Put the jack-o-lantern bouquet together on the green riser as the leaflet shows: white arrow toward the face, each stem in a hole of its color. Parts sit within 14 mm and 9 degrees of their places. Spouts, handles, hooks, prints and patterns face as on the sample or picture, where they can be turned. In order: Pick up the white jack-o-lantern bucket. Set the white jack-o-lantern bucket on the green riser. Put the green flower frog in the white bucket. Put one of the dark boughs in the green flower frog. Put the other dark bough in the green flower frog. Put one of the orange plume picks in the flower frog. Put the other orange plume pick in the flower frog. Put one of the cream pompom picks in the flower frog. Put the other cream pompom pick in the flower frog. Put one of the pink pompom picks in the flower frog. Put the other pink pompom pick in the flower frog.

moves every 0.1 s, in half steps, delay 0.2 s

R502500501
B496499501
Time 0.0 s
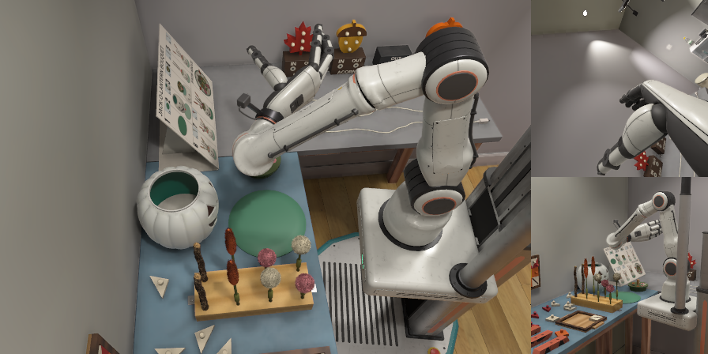C554 R517653456482487597596477515136t521485675i530648677m506649678r482650673l460647646e580612388

B487497505
B474494511
R507496500 B461491515
B451489519
B445487522
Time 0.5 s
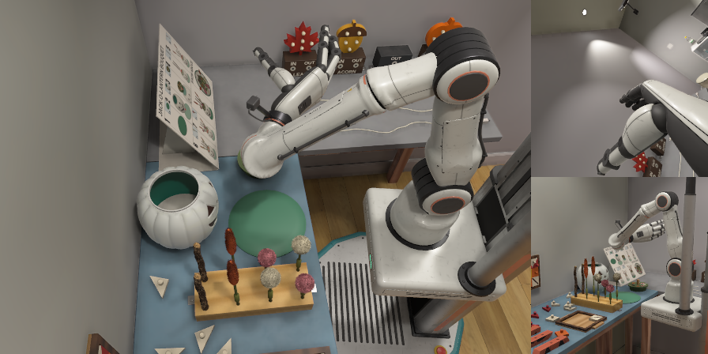C554 R523654455480487597596477517136t521484675i530648677m506649678r482650673l460647646e586612388

B441485524
B440485524
B442486523
B448488521
B456490518
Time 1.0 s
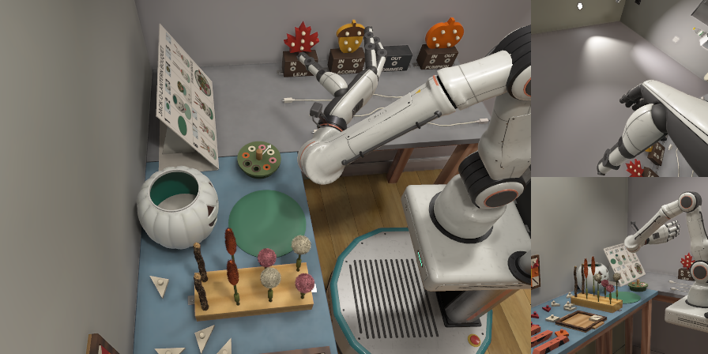C554 R549653453472487595594477525136t521484675i530648677m506649678r482650673l460647646e616612391

B466492514
B478495509
B490498504
hold
hold
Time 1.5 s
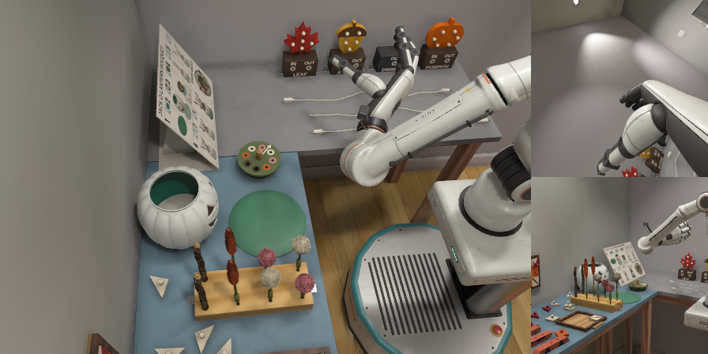C554 R566653452466487593592477530136t521484675i530648677m506649678r482650673l460647646e638612394

hold
hold
hold
Rr500499500
Ri502500500m501500500r500474501l501492504
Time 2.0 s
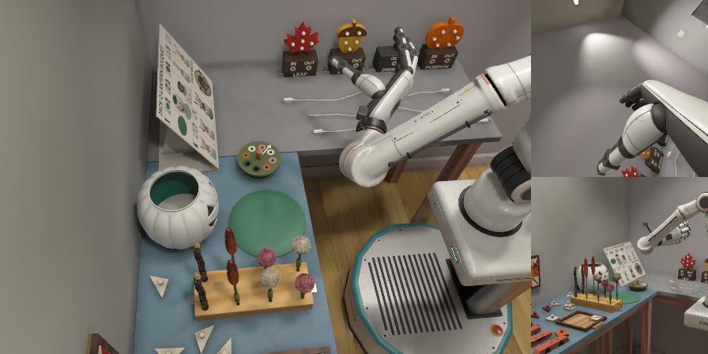C554 R565653452466487593592477530136t521484675i530648677m506649678r482650673l460647646e639612394

Ri503500500m502500500r501432485l504456509
Ri503500500m503500500r503412443l509416484
Rr503439428l509419444
Rr503475444l506457435
Rr501497478l501493459
Rr500499496l501501487
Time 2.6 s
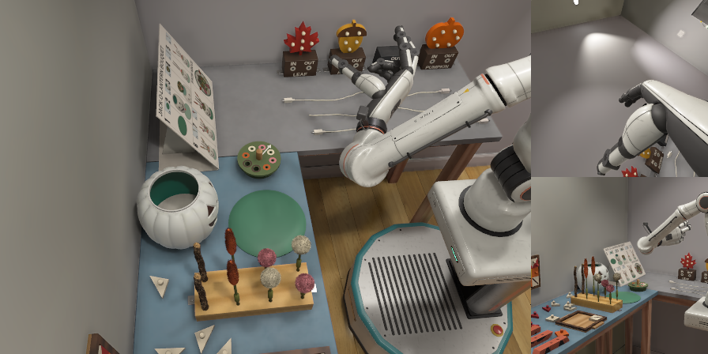C554 R565653452466487593592477530136t521484675i533648677m508649678r485559622l469563631e639612394

R498498499t500502501i500495501m500498500r500501493l501500493
R481498489501490488500t500507501i500489501m500492500r500501494
R461496479500480476500t500512502i501486501m500488500
R453494473500476473500t500514501i501489500m500488500
R451494472500476470500i500489500m500488500
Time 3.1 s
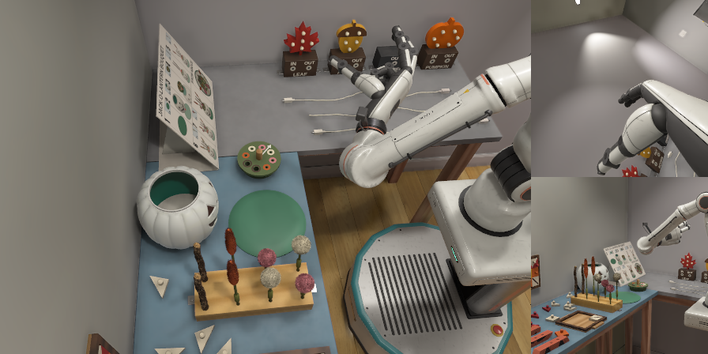C554 R563653451463488592591473533136t521486676i533642678m509647678r486557595l470555585e639612394

R453494473500476470500i500489500m500488500
R455490477500474470500t500503498i500489500m500488500
R455490477498474469500t500508500i500489500m500488500
R458490477497474470500t500511500i500489500m500488500
R458490477498474472500t500512500i500489500m500488500
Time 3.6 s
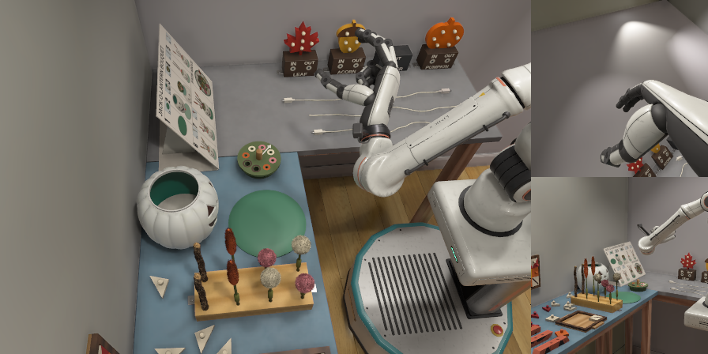C554 R548652443442501581571451551103t522501677i534623678m509626678r486557594l470555585e645611394

R458488477500476470500t500510500i500489500m500488500
R455488477498476469500t500510500i500495500m500495500
R457488478498474469500t500511500i500496500m500495500
R458488479498474472500t500510500m500496500
R457490478498474472500t500504499i500495499m500495499r500501499l500500499
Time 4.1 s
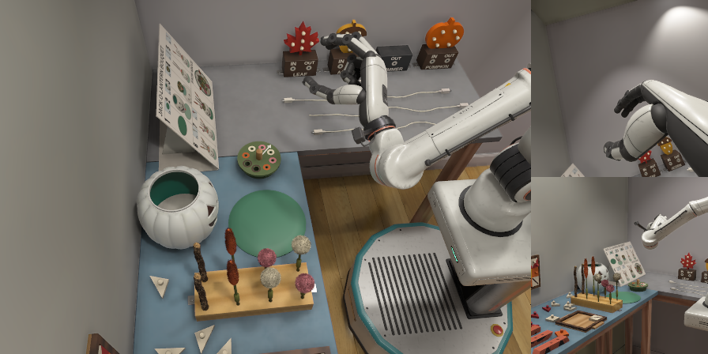C554 R534651436428521567541436565070t522517677i534607678m509609678r486557594l470555585e656609396

R455490477500474470500t499500500i500499500m500499500l500500501
R455490477500472470500t500501500i500499500m500499500l500500501
R454490479500472470500t501513498i499495499m500495499r500500498l500500498
R454492479500474470500t500502500i500501500m501500500r500500501l501500500
R452492477500474473500t500500501r500500501
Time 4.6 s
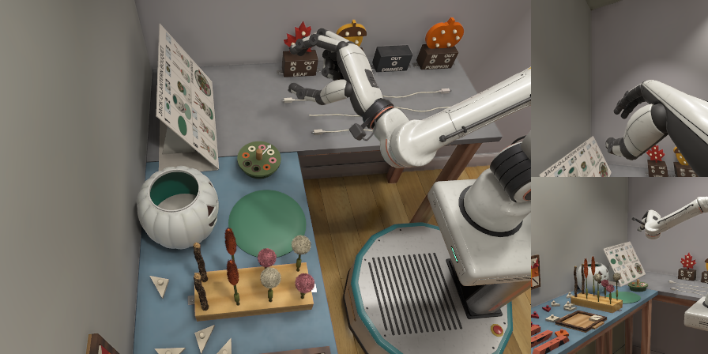C554 R521650429424543548506430571059t521525677i534604678m509605678r486557593l470555585e665609398

R452494477502472474500t499495501m500503501
R450496476502472474500
R449498475502472474500
R446500475502472474500
R444502474503470475500
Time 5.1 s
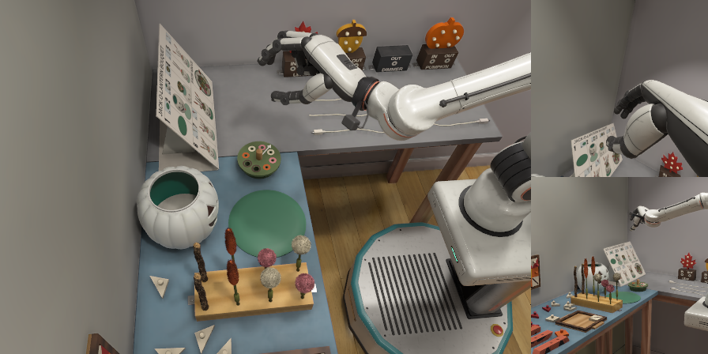C554 R507651421428563530469433568056t521528677i534605678m509605678r486557594l470555585e666609398

R443504473504470478500
R443506473503470480500
R443510473504470481500
R444512474505470484500
R450512476504472488500
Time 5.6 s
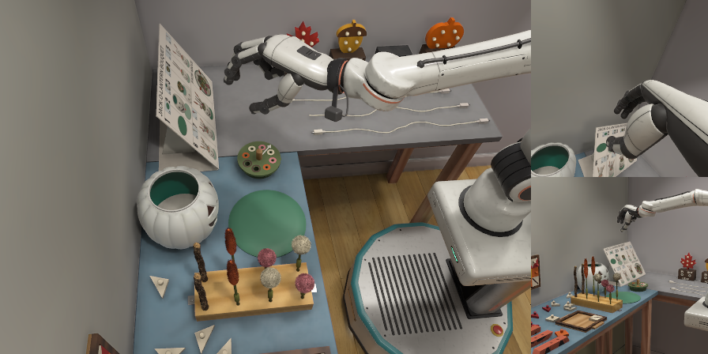C554 R492653412440579513437443553056t521528677i534605678m509605678r486557594l470555585e657609397

R455512480503474490500
R460512481503476492500
R460514481503478492500
R460518483502478494500
R460520483504478495500
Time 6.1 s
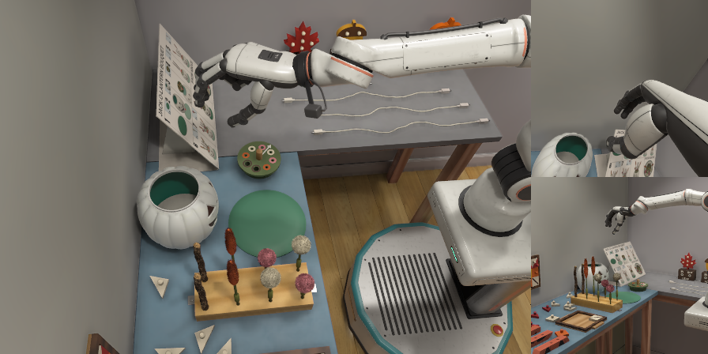C554 R479658405449586502419451532056t521528677i534605678m509605678r486557594l470555585e643611397

R463522483504478495500
R464526481502476497500
R464528481501476498500
R463530480503476500500
R463532480502474501500
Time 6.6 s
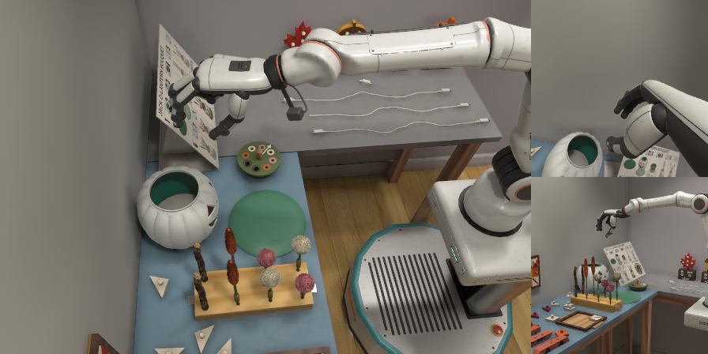C554 R468664398455589495411456512056t521528677i534605678m509605678r486557594l470555585e630615399

R464536481500472503500
R473528486500478503500
R489512492
hold
hold
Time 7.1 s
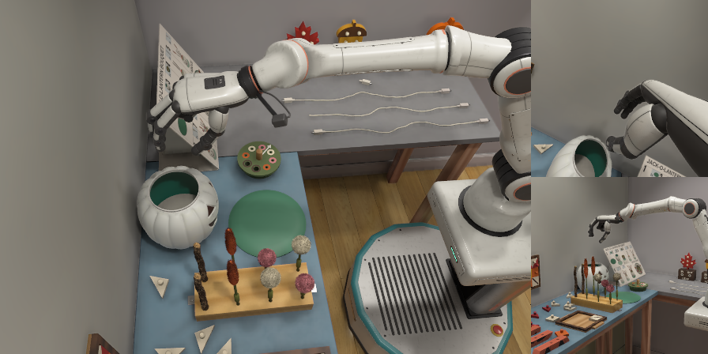C554 R458674393458590487411456490056t521528677i534605678m509605678r486557594l470555585e618621401

R502500501
hold
hold
hold
hold
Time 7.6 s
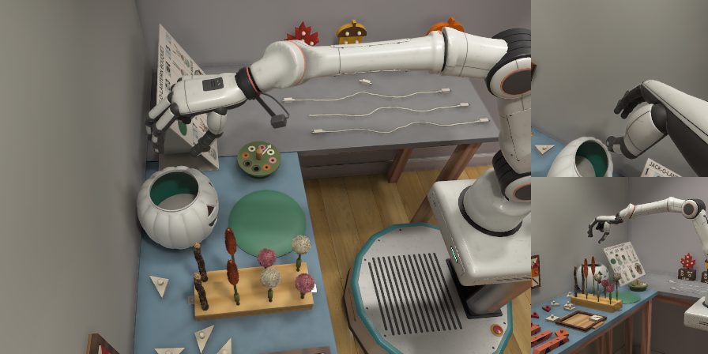C554 R458674392457589486411456490056t521528677i534605678m509605678r486557594l470555585e617621401

R503496500
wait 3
R486526499500488503500
R468552499502476504500
R457572501501472506500
R457572498499468512500
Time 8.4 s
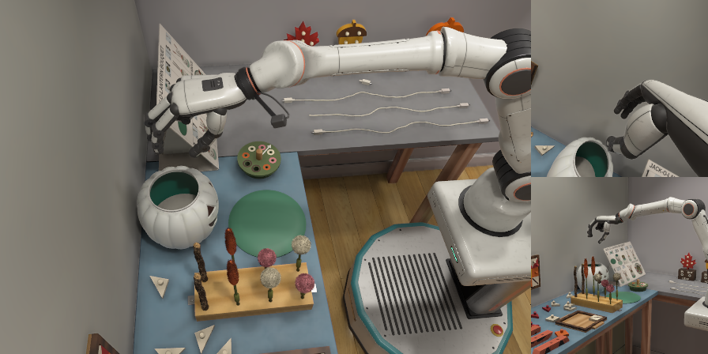C554 R457675392457589485412455487056t521528677i534605678m509605678r486557594l470555585e615622402

R460578498499466514500
R460580498498468516500
R467578498497470518500
R478566499497476515500
R489548502496484512500
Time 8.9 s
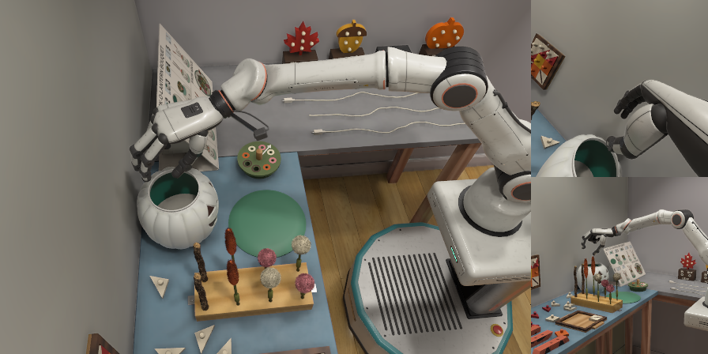C554 R445696390455585473424448461056t521528677i534605678m509605678r486557594l470555585e597638408

R497526500498492506500
R500512500
R501502498
R503498500499500502500
R503498500
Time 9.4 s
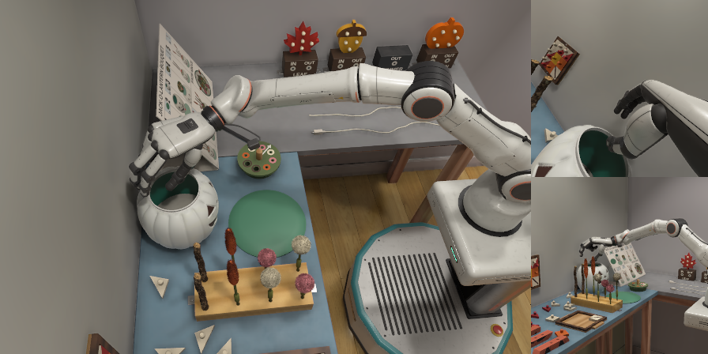C554 R441707390452581466434442452056t521528677i534605678m509605678r486557594l470555585e589649412

hold
hold
R498516496t500506500i500495500m500495500
R493536492
R487544491t500506500i500495500m500495500
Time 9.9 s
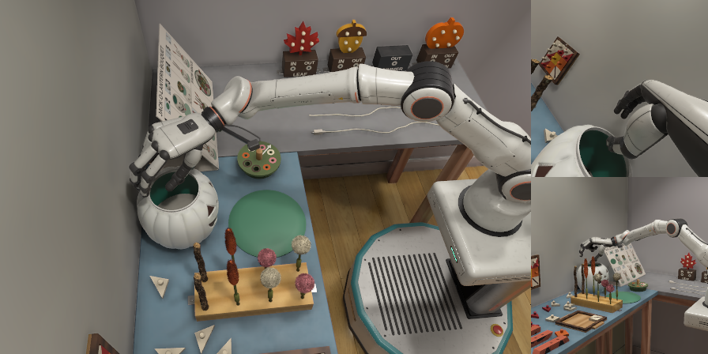C554 R441707390452581466435441453056t521528677i534605678m509605678r486557594l470555585e589649412

R485538489t500504500i500495500m500495500
R484530488500500500500t500504500i500495500m500495500
R482524487t500504500i500495500m500495500
R482520487t500504500i500495500m500495500
R485520487t500504500i500495500m500495500
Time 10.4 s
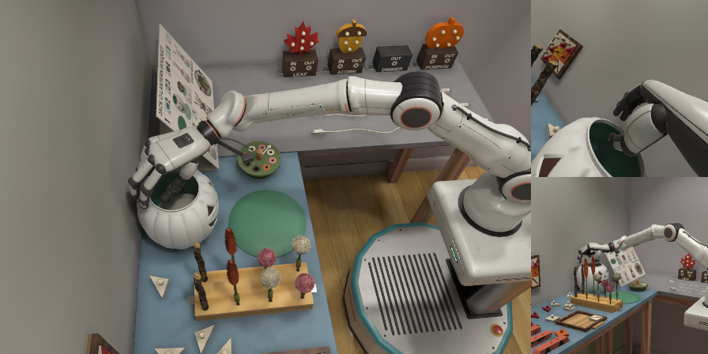C554 R437718387453581465434441453041t521535677i534597678m509597678r486557594l470555585e585656412

R487516488t500504500i500495500m500495500
R490512490t500504500i500495500m500495500
R495504494t500505500i500495500m500495500
R500502497t500504500i500494500m500495500
Rt500505500i500494500m500495500
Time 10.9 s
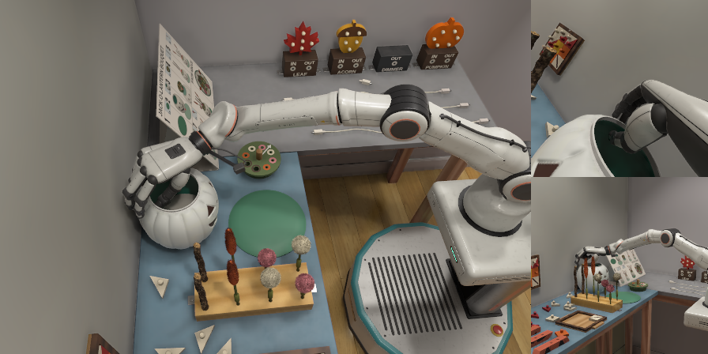C554 R433723384453581465434441453027t521541677i534590678m509589678r486557594l470555585e581664410

R502498501t500505500i500494500m500495500
Rt500505500i500494500m500495500
Rt500505500i500494500m500495500
Rt500505500i500494500m500495500
Rt500505500i500499500m500495500
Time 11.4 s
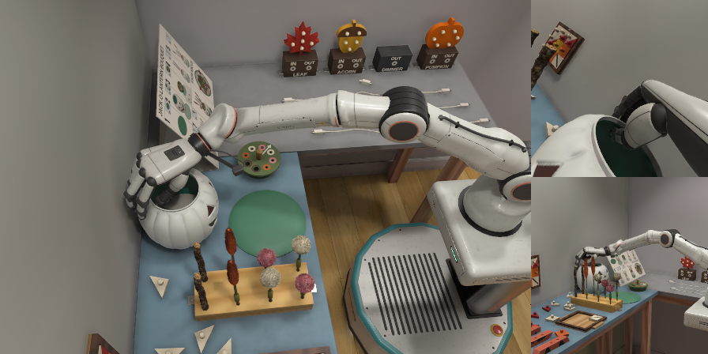C554 R432724384452581466434441453011t522548677i534581678m509582678r486557594l470555585e581664410

Rt499505500i499500499m500499500
Rt499505500m500500499
Rt500506498i499493498m500495498r500500499l500500499
Rt502518493i498486496m499488495r500500496l500500497
Rt504530487i496480493m499482491l501500496
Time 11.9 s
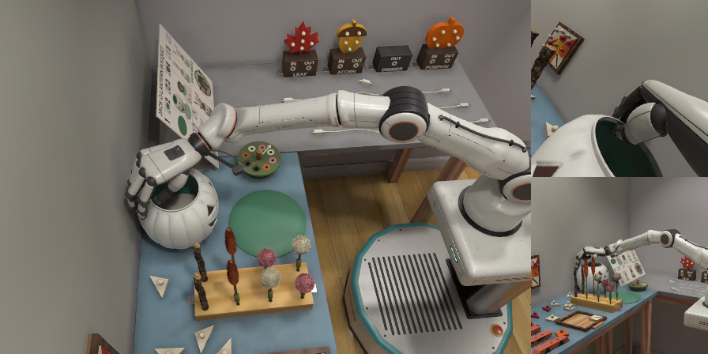C554 R432723384452581466434441453003t521555677i534580678m509579679r486557594l470555585e581664410

Rt504534485i495480492m499482490r500500496l501501496
Rm499482491r500500496l501501496
Rt504534485r500500496l501501496
R503496500r500501496
R503488500m496483491r500501496l500501497
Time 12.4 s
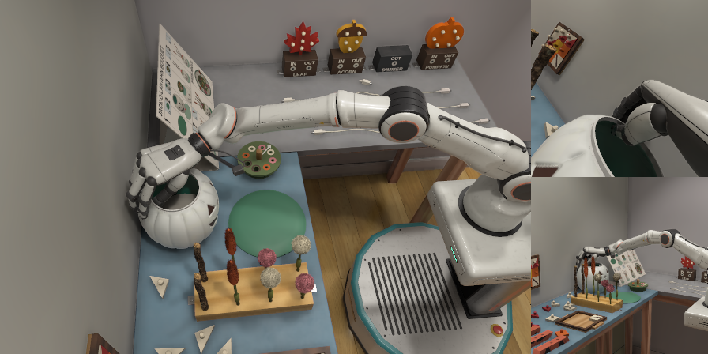C554 R432723384452581465435441453000t522556676i533576678m511576678r486557589l470556580e581664410

R506476499
R508454499r499501496l500501497
R510434500
R508434499t505537484i497483493m499485492r499501497l500501497
R510442503502500497500
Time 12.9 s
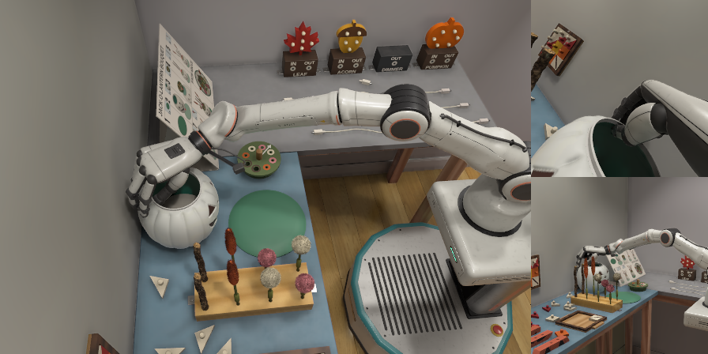C554 R433720384452581465435441453000t521553677i533575678m508575678r486558583l470558575e582662410

R510460503r500502498l500501498
R507476500
hold
hold
hold
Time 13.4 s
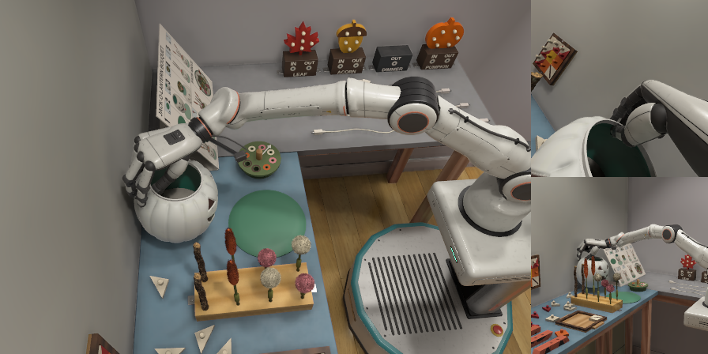C554 R433710384451580465435440453000t522553677i534575678m507574677r486560580l469559572e584657410

R507490500505500494500
Rt502538484m501487493r499501499
R526492499505498494500
R560494499505496494500
R583492501506494492500
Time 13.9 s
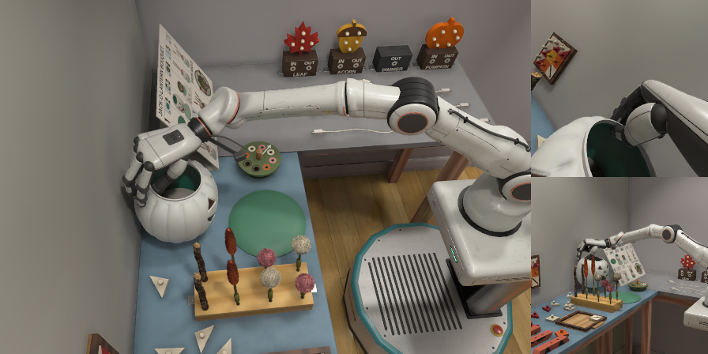C554 R433710384452580465435440453000t522553677i534575678m507574677r486560579l469559572e584657410

R589492500505494489500
R587498496505494489500
R587500496505494489500
R586500498507494490500
R586498498507494490500
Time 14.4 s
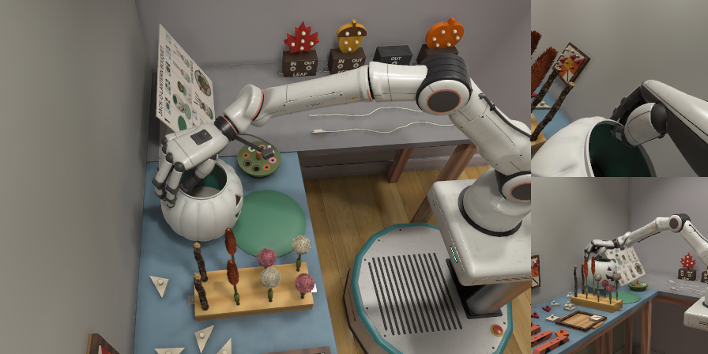C554 R452710384454582465435442450001t522553677i535575678m510575677r485561579l469559572e596640410

R588498498505494489500
R587498496505494489500
R584498497507492490500
R587498496
R578498498504494491500
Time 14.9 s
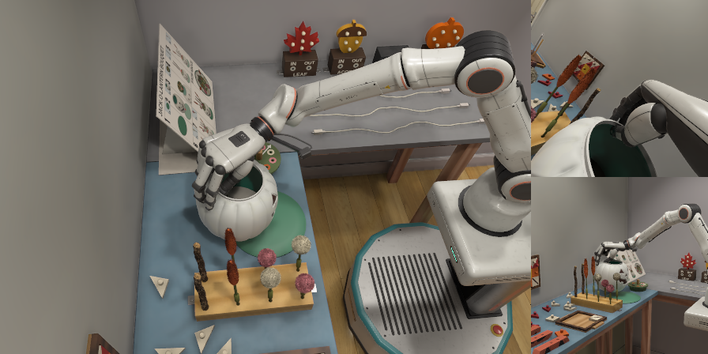C554 R475712384457583465436445447001t522553677i535575678m510575677r485561579l469559572e610627409

R561498498
R541498498504496491500
R524496498
R513494499
R507494500
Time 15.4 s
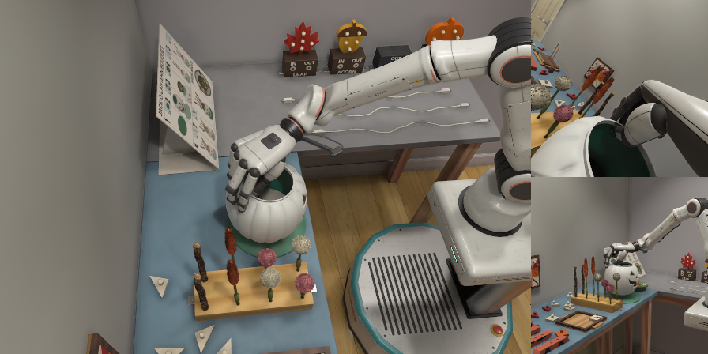C554 R492712383459584465436446445001t522553677i535575678m510575677r485561579l469559572e621620407

R504494501505498494500t503538483i495485493m498486493
hold
hold
R507504508505502494500
R508514513
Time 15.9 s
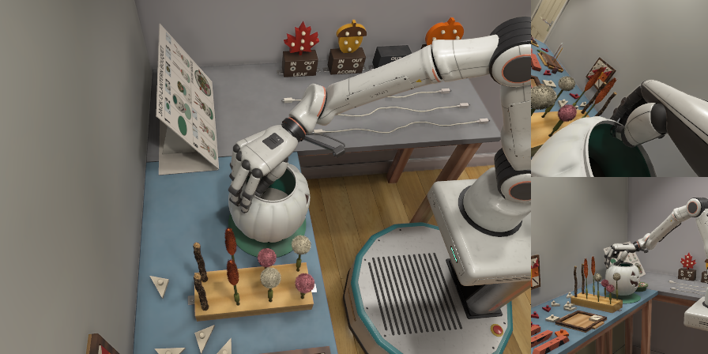C554 R493713383461585465436447444001t522553677i534575678m509575677r485561579l469559572e621619407

R504516508
R502512501504502495500
R500508497
R500506497
R501502498
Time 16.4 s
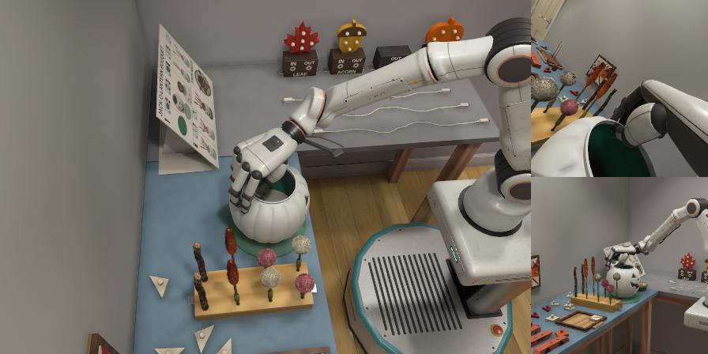C554 R493717384461585465435448445001t522553676i534575678m509575678r485561579l469559572e620620408

hold
hold
R503492502504500495500
hold
hold
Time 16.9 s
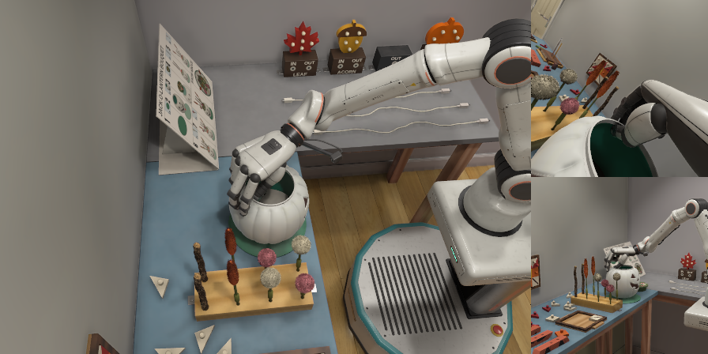C554 R493718384461586466435448445000t522554676i534575678m509575678r485561579l469559572e619621408

hold
R504492501504500495500
hold
hold
hold
R504492501504500495500
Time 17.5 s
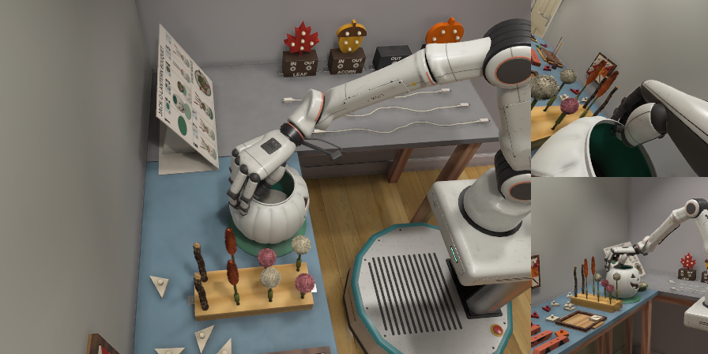C554 R493718384462586466434449445000t522553676i534575678m509575678r485561579l469559572e619621408

hold
Rr500500499
Rr501500499
Rt504538483i496484494r501501500l499500500
R503498500500500500500t502522492i498491497m499492496r501500500
Rt500502500i500499500m500499500
Rt500499500i500501500m500501500
Rt500499500i500502500m500502500
